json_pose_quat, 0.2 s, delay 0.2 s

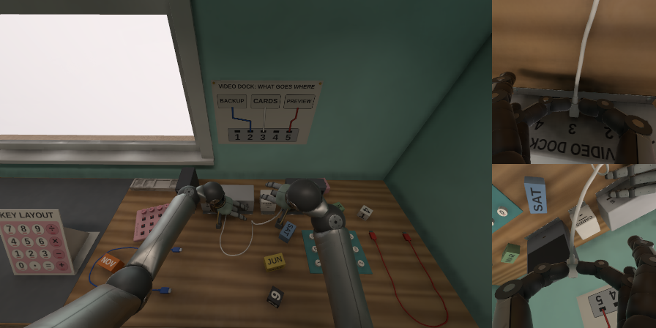R 538 -136 986, 54 -1 -84, 37 90 23, 7, tips 0 -15 128, 23 77 145, 0 10 131, -23 78 145. L 611 85 790, 26 -14 -96, 12 99 -11, 7, tips 0 14 128, 23 -82 144, 0 -11 130, -23 -82 144. Base. Head 0 44. Camera 133 1 1554, 72 0 -70, 0 -100 0
{"right": {"position": [0.538, -0.136, 0.986], "rotation": [0.273, 0.218, 0.935, 0.061], "gripper": 0.007, "thumb": [0.000, -0.015, 0.128], "index": [0.023, 0.077, 0.145], "middle": [0.000, 0.010, 0.131], "ring": [-0.023, 0.078, 0.145]}, "left": {"position": [0.611, 0.085, 0.790], "rotation": [0.135, 0.054, 0.987, -0.063], "gripper": 0.007, "thumb": [0.000, 0.014, 0.128], "index": [0.023, -0.082, 0.144], "middle": [0.000, -0.011, 0.130], "ring": [-0.023, -0.082, 0.144]}, "base": [0.000, 0.000, 0.000], "head": [0.001, 0.768]}

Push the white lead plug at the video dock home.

{"right": {"position": [0.538, -0.136, 0.985], "rotation": [0.272, 0.218, 0.935, 0.061], "gripper": 0.000, "thumb": [0.000, -0.008, 0.124], "middle": [0.000, -0.002, 0.125], "ring": [-0.023, 0.077, 0.145]}, "left": {"position": [0.620, 0.082, 0.793], "rotation": [0.137, 0.054, 0.987, -0.065], "gripper": 0.000, "thumb": [0.000, 0.000, 0.119], "index": [0.023, -0.077, 0.145], "middle": [0.000, 0.012, 0.114], "ring": [-0.023, -0.078, 0.145]}, "head": [0.002, 0.768]}
